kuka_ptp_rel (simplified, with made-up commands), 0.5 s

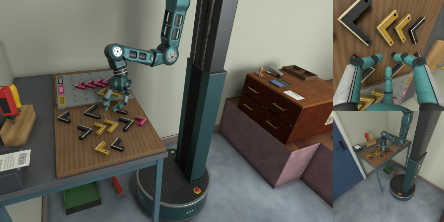R joints -8 1 106 20 -115 33, 420 81 939, 44 5 -90, 83 -39 39, 31, tips 0 -24 152, 21 12 152, -20 12 152. Torso joints 838. Base. Camera 559 945 1487, -37 -75 -55, -91 40 6

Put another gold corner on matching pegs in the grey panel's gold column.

PTP_REL {A1 -5.50, A2 13.00, A3 -19.59, A4 16.49, A5 3.63, A6 42.39}
GRIP(30.8)
